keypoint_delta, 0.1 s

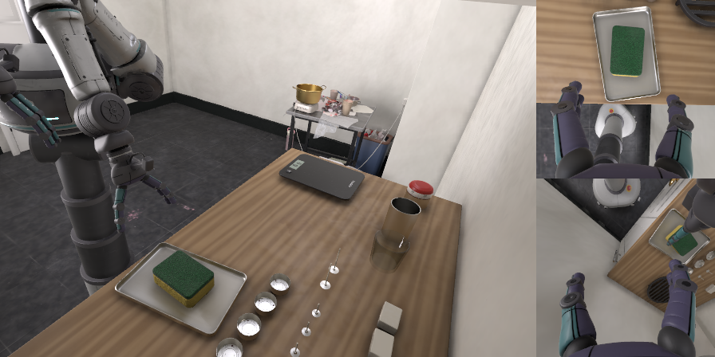R -321 189 352, 0 100 0, 97 0 23, 83, tips 0 -50 96, 8 49 97, -8 49 97. L -183 340 404, 37 89 -26, -57 0 -82, 83, tips 0 50 96, 8 -49 96, -8 -49 96. Camera 467, 4 53 84, 100 -8 0

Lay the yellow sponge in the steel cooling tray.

done
